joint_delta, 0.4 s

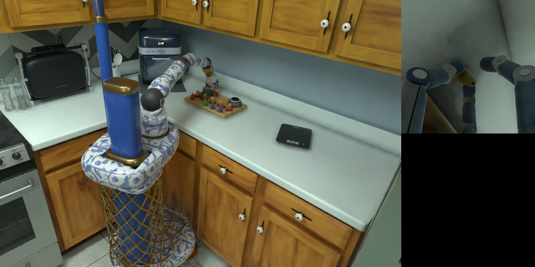R joints -3 70 -12 39 6 40 71, 838 -33 28, 52 -11 -85, 23 -94 27, 26, tips 0 -15 146, 23 13 147, -18 12 149. Torso joints 579. Base. Camera -1049 -700 795, 81 32 -50, 40 -92 4

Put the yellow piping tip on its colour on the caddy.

R500480503515500504491485t500503500i500500500m502496499 B500500500
